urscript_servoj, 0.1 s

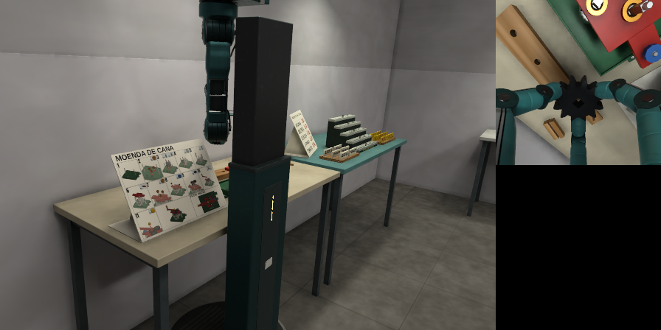R joints 46 -4 130 -14 -88 -162, 277 -242 222, -1 0 -100, -36 93 0, 42, tips 0 -29 150, 25 14 151, -25 15 151. Torso joints 838. Base. Camera -786 1045 576, 55 -79 -27, -81 -58 4
servoj([0.8085, -0.0756, 2.2713, -0.2519, -1.5358, -2.8311])
rq_move(183)
set_thumb([0.000, -0.029, 0.150])
set_index([0.025, 0.014, 0.151])
set_middle([-0.025, 0.015, 0.151])
set_torso([0.838])
set_base([0.000, 0.000, 0.0000])

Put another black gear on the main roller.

servoj([0.8272, -0.0847, 2.2881, -0.2370, -1.5367, -2.8440])
rq_move(210)
set_thumb([0.000, -0.002, 0.137])
set_index([-0.008, -0.005, 0.130])
set_middle([0.008, -0.005, 0.130])
set_base([-0.036, 0.001, -0.0596])
